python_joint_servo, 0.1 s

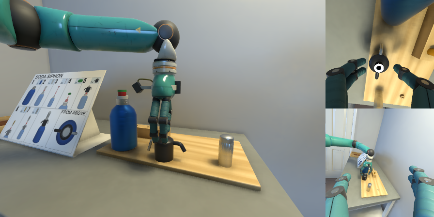R joints 40 58 29 111 125 -72 39, 450 -249 360, 32 95 -7, 90 -28 33, 126, tips 0 -75 146, 12 74 147, -12 74 147. L joints 100 62 -71 103 -87 89 72, 499 166 84, 0 0 -100, 99 16 0, 62, tips 0 40 145, 12 -39 147, -12 -39 147. Torso joints 424. Base. Head 23 8. Camera 187 36 196, 91 39 -15, 39 -92 0
right.servo_j([0.695, 1.015, 0.504, 1.940, 2.179, -1.259, 0.680])
right.gripper.move(0.126)
right.move_thumb(0.000, -0.075, 0.146)
right.move_index(0.012, 0.074, 0.147)
right.move_middle(-0.012, 0.074, 0.147)
left.servo_j([1.747, 1.078, -1.245, 1.792, -1.522, 1.549, 1.261])
left.gripper.move(0.062)
left.move_thumb(0.000, 0.040, 0.145)
left.move_index(0.012, -0.039, 0.147)
left.move_middle(-0.012, -0.039, 0.147)
torso.move(0.424)
base.move(0.000, 0.000, 0.000)
head.move(0.403, 0.146)

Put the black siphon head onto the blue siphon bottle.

left.servo_j([1.718, 1.070, -1.257, 1.797, -1.553, 1.521, 1.266])
left.gripper.move(0.057)
left.move_thumb(0.000, 0.036, 0.145)
left.move_index(0.012, -0.035, 0.147)
left.move_middle(-0.012, -0.035, 0.147)
head.move(0.401, 0.146)
